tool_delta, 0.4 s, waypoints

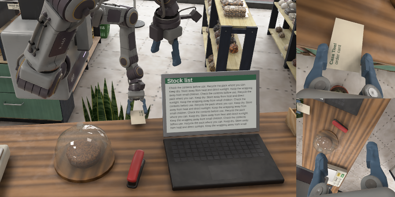R 48 411 831, 1 99 10, 64 7 -76, 72. L -48 890 1233, 6 68 -74, -100 0 -8, 61. Base. Camera 922, 0 55 83, 100 0 0

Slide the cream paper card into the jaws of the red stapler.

R500500500 L564502566498500502497 B500500500
